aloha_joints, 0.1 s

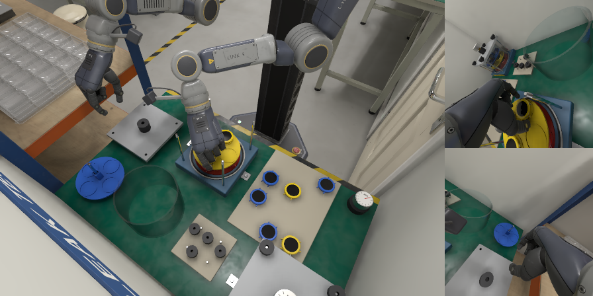R joints -5 22 12 90 4 -74 -5, 559 -205 173, 0 9 -100, 100 -1 0, 22, tips 15 21 125, 15 72 126, 6 44 74, -10 40 66, -21 40 59. L joints -26 30 -16 61 -30 -94 80, 505 56 83, -11 11 -99, -70 -71 0, 35, tips 15 -12 124, 15 -81 125, 6 -44 72, -10 -40 62, -21 -39 57. Torso joints 719. Base. Camera 783 305 691, -44 -32 -84, -56 83 -2
[-0.450, 0.531, -0.273, 1.058, -0.526, -1.637, 1.403, 0.37, 0.015, -0.012, 0.124, 0.015, -0.081, 0.125, 0.006, -0.044, 0.072, -0.010, -0.040, 0.062, -0.021, -0.039, 0.057, -0.088, 0.377, 0.210, 1.569, 0.073, -1.298, -0.092, 0.23, 0.015, 0.021, 0.125, 0.015, 0.072, 0.126, 0.006, 0.044, 0.074, -0.010, 0.040, 0.066, -0.021, 0.040, 0.059, 0.719, 0.000, 0.000, 0.000]

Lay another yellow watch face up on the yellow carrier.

[-0.449, 0.531, -0.273, 1.073, -0.527, -1.649, 1.394, 0.37, 0.015, -0.011, 0.124, 0.015, -0.082, 0.125, 0.006, -0.044, 0.073, -0.010, -0.039, 0.064, -0.021, -0.039, 0.059, -0.088, 0.377, 0.210, 1.569, 0.072, -1.298, -0.092, 0.22, 0.015, 0.021, 0.125, 0.015, 0.073, 0.126, 0.006, 0.044, 0.074, -0.010, 0.040, 0.066, -0.021, 0.039, 0.060, 0.719, 0.000, 0.000, 0.000]
